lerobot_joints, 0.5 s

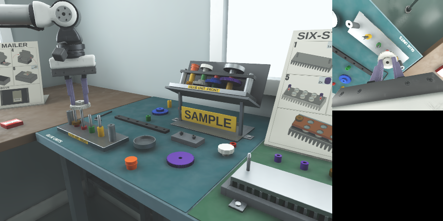R joints -80 97 87 128 83 88 87, 606 102 103, 0 0 -100, -70 71 0, 24. Torso joints 632. Base. Camera 165 -443 269, 82 49 -30, 50 -87 -4
{"j1.pos": -79.7, "j2.pos": 96.6, "j3.pos": 87.2, "j4.pos": 127.8, "j5.pos": 83.4, "j6.pos": 88.2, "j7.pos": 87.1, "grip.pos": 22, "t1.pos": 631.6, "forward.pos": 0.0, "left.pos": 0.0, "turn_left.pos": 0.0}

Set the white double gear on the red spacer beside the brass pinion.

{"j1.pos": -79.5, "j2.pos": 95.8, "j3.pos": 88.9, "j4.pos": 128.1, "j5.pos": 85.1, "j6.pos": 87.3, "j7.pos": 86.8, "grip.pos": 0, "t1.pos": 631.6, "forward.pos": 0.0, "left.pos": -0.1, "turn_left.pos": 0.0}
